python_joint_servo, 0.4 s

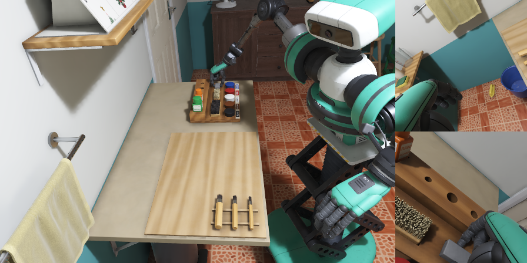R joints -2 119 -68 82 54 28 73, 263 -721 40, 1 0 -100, 94 -35 1, 12, tips 15 28 124, 15 65 125, 7 45 63, -10 43 56, -22 42 50. L joints -8 53 59 134 75 -105 11, 333 420 263, 0 -1 -100, -100 2 0, 85, tips 15 3 125, 21 -97 125, 4 -97 125, -12 -97 122, -28 -98 106. Torso joints 240. Base. Camera 718 800 857, -17 -80 -58, -96 26 -8
right.servo_j([-0.042, 2.083, -1.186, 1.432, 0.948, 0.494, 1.269])
right.gripper.move(0.012)
right.move_thumb(0.015, 0.028, 0.124)
right.move_index(0.015, 0.065, 0.125)
right.move_middle(0.007, 0.045, 0.063)
right.move_ring(-0.010, 0.043, 0.056)
right.move_little(-0.022, 0.042, 0.050)
left.servo_j([-0.134, 0.931, 1.022, 2.333, 1.317, -1.829, 0.184])
left.gripper.move(0.085)
left.move_thumb(0.015, 0.003, 0.125)
left.move_index(0.021, -0.097, 0.125)
left.move_middle(0.004, -0.097, 0.125)
left.move_ring(-0.012, -0.097, 0.122)
left.move_little(-0.028, -0.098, 0.106)
torso.move(0.240)
base.move(0.000, 0.000, 0.000)

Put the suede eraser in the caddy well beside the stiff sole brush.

right.servo_j([-0.020, 2.141, -1.209, 1.483, 0.957, 0.503, 1.274])
right.gripper.move(0.028)
right.move_thumb(0.015, 0.017, 0.124)
right.move_index(0.015, 0.077, 0.125)
right.move_middle(0.007, 0.044, 0.070)
right.move_ring(-0.010, 0.041, 0.061)
right.move_little(-0.021, 0.040, 0.055)
left.servo_j([-0.134, 0.929, 1.025, 2.331, 1.317, -1.830, 0.181])
left.move_index(0.021, -0.097, 0.126)
